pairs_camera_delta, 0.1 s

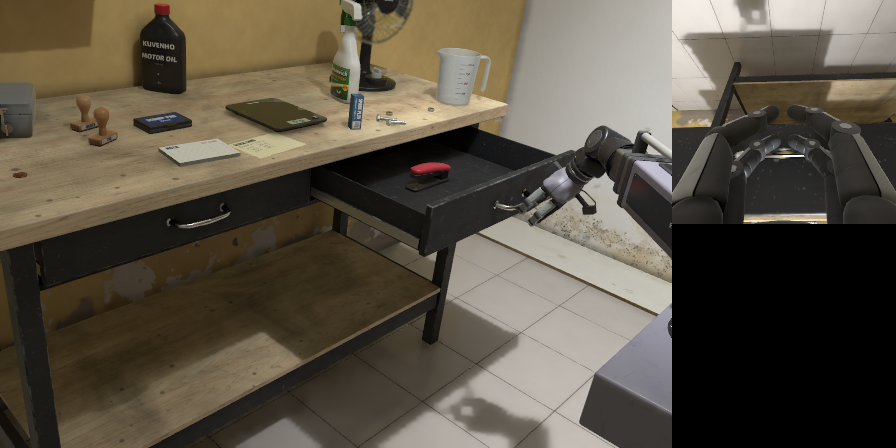R 462 -23 1527, -44 57 70, -71 25 -66, 7, tips 18 -12 146, 18 12 147, -18 12 146, -18 -12 147. Camera 645, 9 -89 -44

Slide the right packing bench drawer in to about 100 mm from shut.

position x=-25 y=-14 z=+22 rotation rx=+0.0 ry=+0.0 rz=+0.1 grip=+1 index index_x=+0 index_y=+1 index_z=+0 middle middle_x=+0 middle_y=+0 middle_z=+0 ring ring_x=+0 ring_y=+0 ring_z=+0
